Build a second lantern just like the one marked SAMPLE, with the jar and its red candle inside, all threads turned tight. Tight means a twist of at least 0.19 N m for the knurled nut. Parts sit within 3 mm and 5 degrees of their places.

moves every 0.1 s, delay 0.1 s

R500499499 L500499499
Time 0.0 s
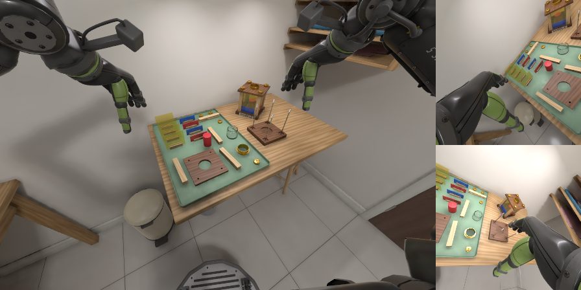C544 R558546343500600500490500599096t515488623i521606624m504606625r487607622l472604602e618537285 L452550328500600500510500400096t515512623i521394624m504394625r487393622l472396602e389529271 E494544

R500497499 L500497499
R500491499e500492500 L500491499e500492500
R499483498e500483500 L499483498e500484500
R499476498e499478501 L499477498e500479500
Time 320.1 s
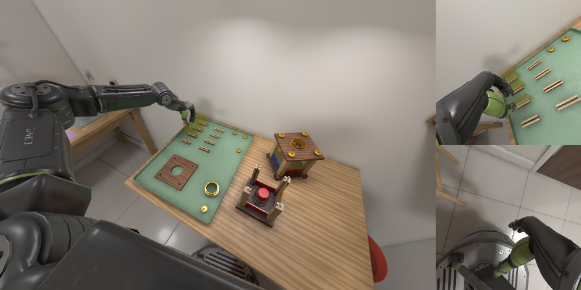C548 R571745184464576554551565443096t515488623i521606624m504606625r487607622l472604602e562619169 L470615390500600500453500412020t515471625i523435626m507435626r490460566l478461560e410546315 E519548

hold
hold
hold
L502502500
L503505500
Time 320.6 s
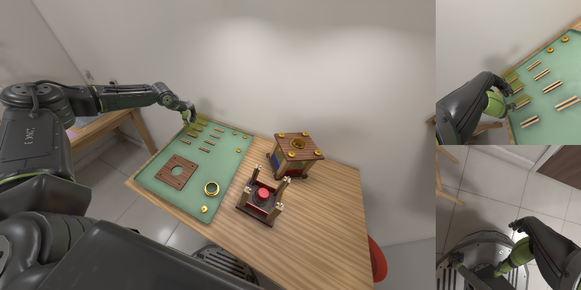C548 R571745184464576554550565443096t515488623i521606624m504606625r487607622l472604602e562619169 L470615390500600500453500412020t515471625i523435626m507435626r490460566l478461560e410546315 E519548

L503510500
L502513500
L501515500
L500515500
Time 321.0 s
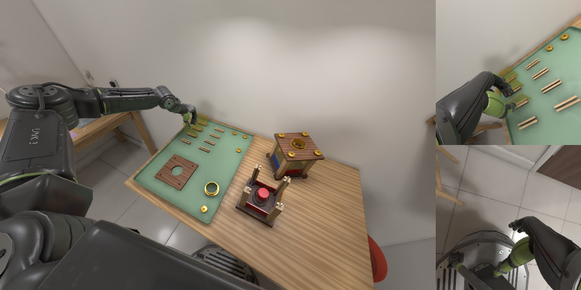C548 R571745184464576554550565443096t515488623i521606624m504606625r487607622l472604602e562619169 L471620390500600500453500412020t515471625i523435626m507435626r490460566l478461560e411548316 E519548

L500514500
L501514499
L501511500e503502502
L500508500e503501502
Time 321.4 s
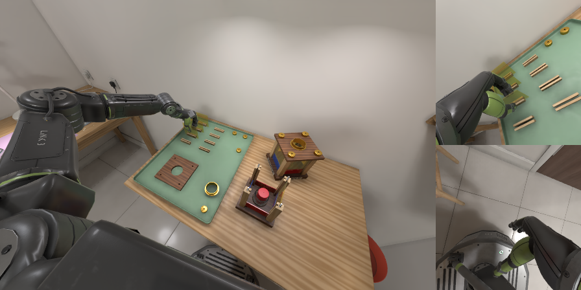C548 R571745184464576554550565443096t515488623i521606624m504606625r487607622l472604602e562619169 L471626390500600500453500412020t515471625i523435626m507435626r490460566l478461560e412551317 E519548

L501503500e501501501
Le500501500
hold
Lt500492500i500506500m500506500
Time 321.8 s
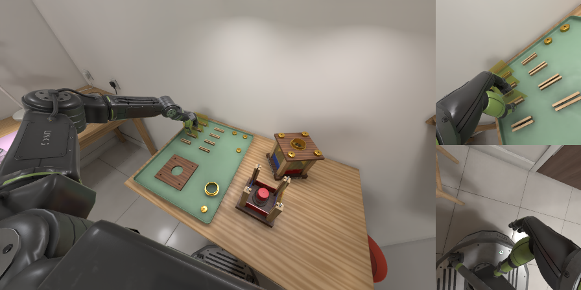C548 R571745184464576554550565443096t515488623i521606624m504606625r487607622l472604602e562619169 L471629390500600500453500412020t515471625i523435626m507435626r490460566l478461560e413551318 E519548

hold
Li500506500m500506500
Lt500493499i500506499m500506499
Lt500494500i500506500m500506500
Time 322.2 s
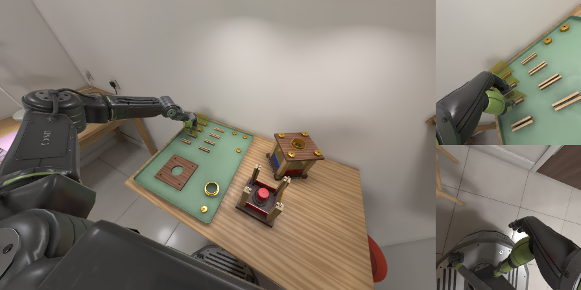C548 R571745184464576554550565443096t515488623i521606624m504606625r487607622l472604602e562619169 L471629390500600500453500412007t515463625i523441626m507441626r490460566l478461560e413551318 E519548

Lt500495500i500505500m500506500
Lt500498499i500500499m500501499
Lt501491496i499502498m499503497r500500499l500500499
Lt502485494i499505497m499505496r500500497l501500497
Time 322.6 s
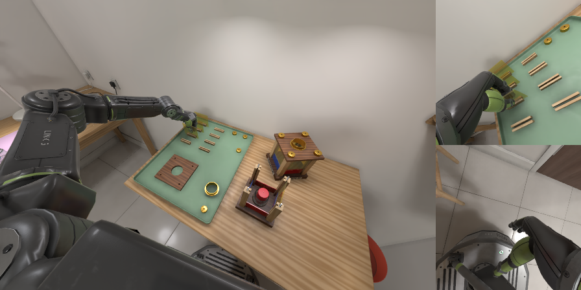C548 R571745184464576554550565443096t515488623i521606624m504606625r487607622l472604602e562619169 L471629390500600500453500412000t515460625i524445626m507445626r490460566l478461560e413551318 E519548

Lt502483493i499507497m499507496
Li499507498r500500497l501499497
Lt502485494r500500497l501499497
L500494500
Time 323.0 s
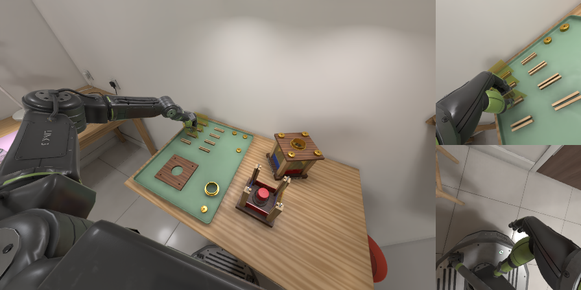C548 R571745184464576554550565443096t515488623i521606624m504606625r487607622l472604602e562619169 L471629390500600500453500412000t515458624i524445625m506445625r490460563l479461557e413551318 E519548

L501486499r500500497l500500498
L506476498
L513469494i498507497r500499497l500500498
L528469488500501500500e505485502
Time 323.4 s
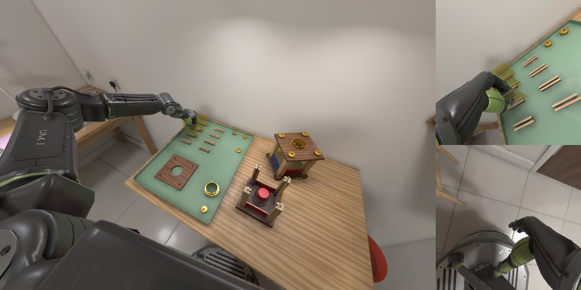C548 R571745184464576554551565443096t515488623i521606624m504606625r487607622l472604602e562619169 L472624390500600500453500412000t515458624i524445625m506445625r490460559l479460554e412549317 E519548

L540474482499501501500e514483507
L545477479r499499498l500499499e517485508
L544477478e518486508
L543479475499500501500e520486508
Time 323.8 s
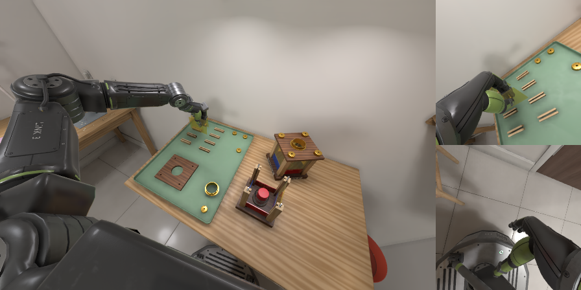C548 R571745184464576554550565443096t515488623i521606624m504606625r487607622l472604602e561619169 L487612383499600499452499412000t515458624i524445625m506445625r490459557l479460552e416543319 E519548

L542479473498501501500r500499499l500499499e522486508
L540480471e522486507
L540480469e524485506
L539481468499500500500e525485505
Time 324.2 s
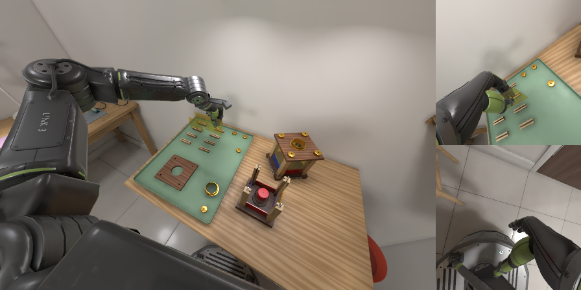C548 R571746184464576554551565443096t515488623i521606624m504606625r487607622l472604602e561619170 L505603371498600497452497412000t515458624i524445625m506445625r490458556l478458551e425537322 E519548

L538482466498501501500e527487505
L536482464e527485503
L534484462e528485502
L533485460499500500500e529485501
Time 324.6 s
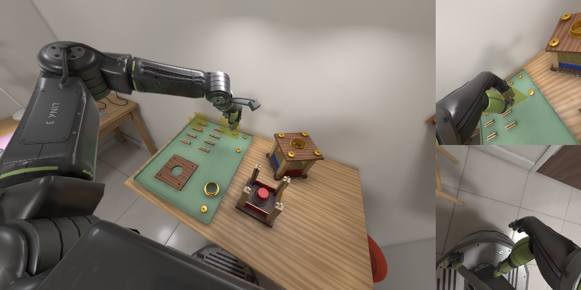C548 R571745184464576554550565443096t515488623i521606624m504606625r487607622l472604602e561619169 L521596356498600496451495413000t515458624i524445625m506445625r490458556l478458551e436530324 E519548

L530486459498501501500e529486500
L528487457498501501500e530486498
L526489457e530486496
L523491459499500501500
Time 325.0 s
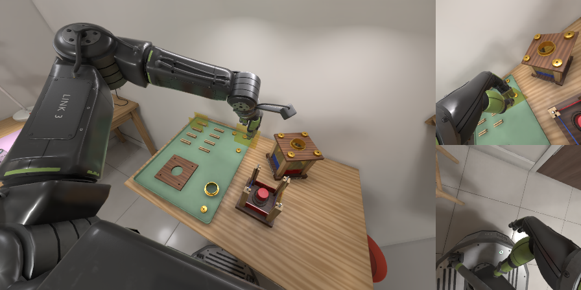C548 R571746184464576554550565443096t515488623i521606624m504606625r487607622l472604602e561619170 L535590338497600494451493413000t515458624i524445625m506445625r490458556l478458551e449524324 E519548

L519492461498501501500
L514494469
L509496479
L504498490
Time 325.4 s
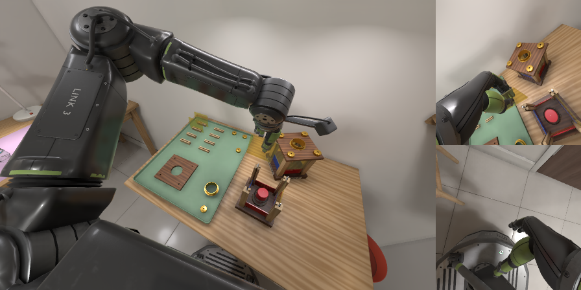C548 R571746184464576554550565443096t515488623i521606624m504606625r487607622l472604602e561619170 L544586321496600493450491414000t515458624i524445625m506445625r490458556l478458551e460519322 E519548

L500499497
hold
hold
hold
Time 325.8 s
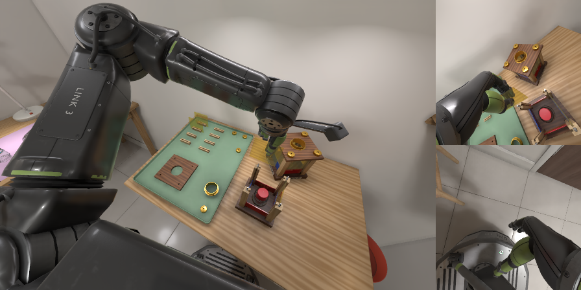C548 R571746184464576554550565443096t515488623i521606624m504606625r487607622l472604602e561619169 L545586318496600492450491414000t515458624i524445625m506445625r490458556l478458551e462519321 E519548

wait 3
Lt501486494m500507497r500499500
L498499501
hold
hold
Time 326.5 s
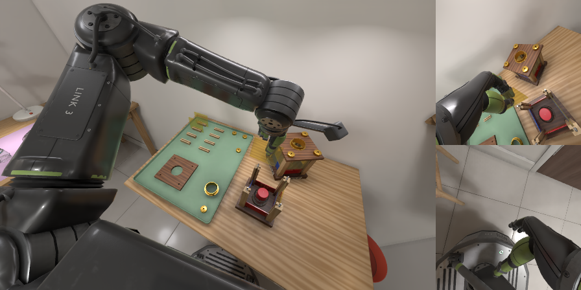C548 R571746184464576554550565443096t515488623i521606624m504606625r487607622l472604602e561619169 L545586318496600492450491414000t515458624i523445625m507445625r490457556l478458551e462519321 E519548

hold
L508500495502499501500
L517500489503499503500
L523502485504499504500e536493489
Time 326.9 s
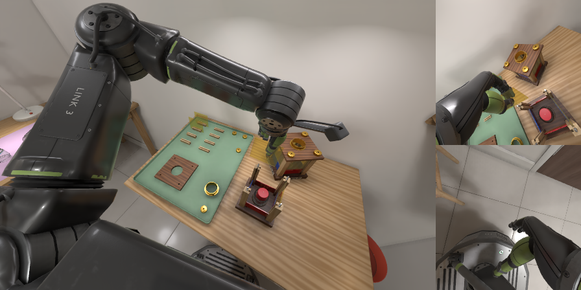C548 R571745184464576554550565443096t515488623i521606624m504606625r487607622l472604602e561619169 L546586317495600493450492414000t515458624i523445625m507445625r490457556l478458551e464518321 E519548

L523505484504499504500
L514509490
L504511497501500500500
L498510501
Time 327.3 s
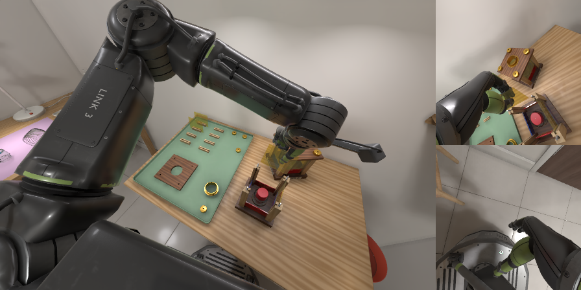C548 R571746185464576554550565443096t515488623i521606624m504606625r487607622l472604602e561619170 L554589312490599498452493413000t515458624i523445625m507445625r490457556l478458551e477517317 E519548

L497508501
hold
L500500500
hold
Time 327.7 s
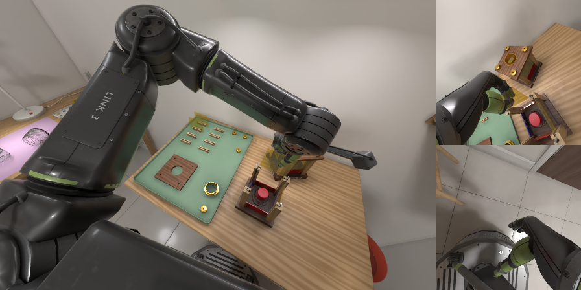C548 R571745184464576554550565443096t515488623i521606624m504606625r487607622l472604602e561619169 L554592312490600498452494413000t515458624i523445625m507445625r490457556l478458551e479519317 E519548

hold
hold
hold
hold
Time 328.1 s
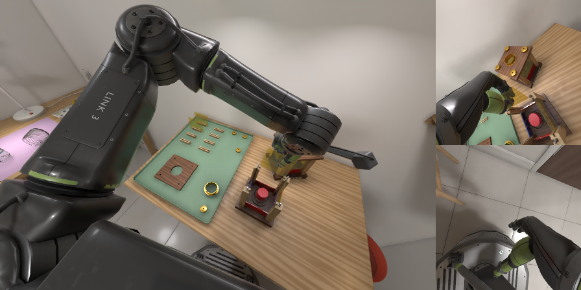C548 R571745184464576554550565443096t515488623i521606624m504606625r487607622l472604602e561619169 L554592312490600498452494413000t515458624i523445625m507445625r490457556l478458551e478519318 E519548

hold
L500501500
L500503501
L500504502
L501503503
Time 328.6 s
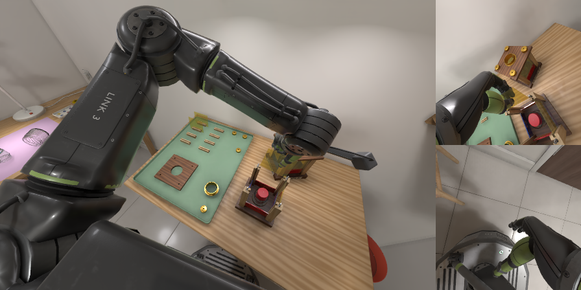C548 R571745184464576554550565443096t515488623i521606624m504606625r487607622l472604602e561619169 L555593312490600499452494413000t515458624i523445625m507445625r490457556l478458551e479519318 E519548

hold
L499500500
L497500498
L496500496t502486495
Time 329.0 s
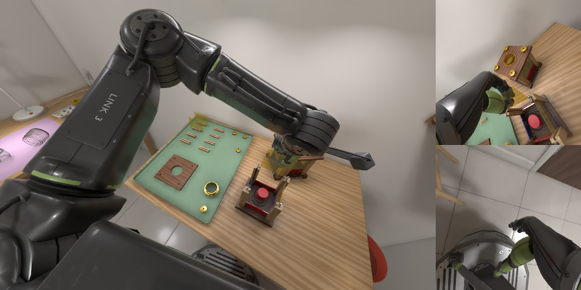C548 R571745184464576554550565443096t515488623i521606624m504606625r487607622l472604602e561619169 L555594312490600498452494413000t515458624i523445625m507445625r490457556l478458551e479520318 E519548

L497499497
hold
L501500503
L502500505
